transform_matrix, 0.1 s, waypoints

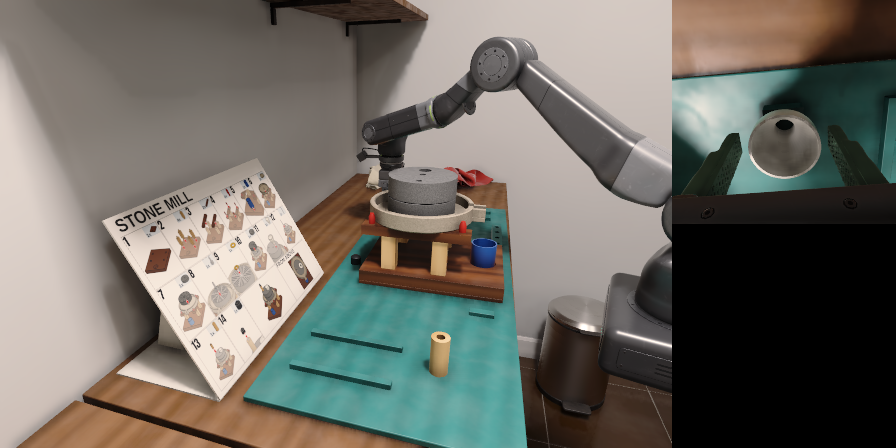R 730 -211 864, 0 0 -100, 25 -97 0, 74. Camera 206 862 1258, 52 -78 -35, -84 -55 -2
matrix: 0.967 0.254 -0.001 0.730 0.254 -0.967 0.001 -0.211 -0.001 -0.001 -1.000 0.864; gripper: 0.074

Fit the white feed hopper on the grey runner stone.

matrix: 0.968 0.252 -0.001 0.729 0.252 -0.968 -0.012 -0.211 -0.004 0.012 -1.000 0.865; gripper: 0.034
